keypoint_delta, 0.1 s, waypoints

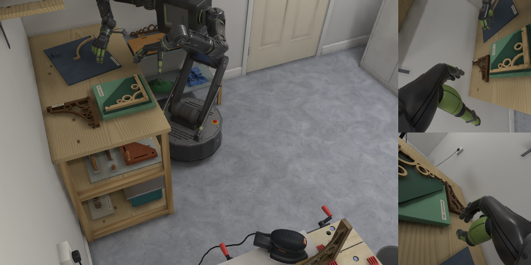R -548 1231 1809, -26 90 -36, -4 -38 -93, 22, tips 15 28 124, 23 65 125, 6 65 125, -10 40 66, -21 39 59. L -224 1009 1440, -32 91 -28, 85 14 -51, 96, tips 15 12 123, 21 -106 124, 4 -106 125, -13 -107 122, -28 -104 102. Base. Camera 1370, 0 71 71, 100 0 0

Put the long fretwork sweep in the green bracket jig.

R479499527496499503485501513t500500500i500500500m500500500r500499499l500500499 L500500499501500502500500501 B500500500
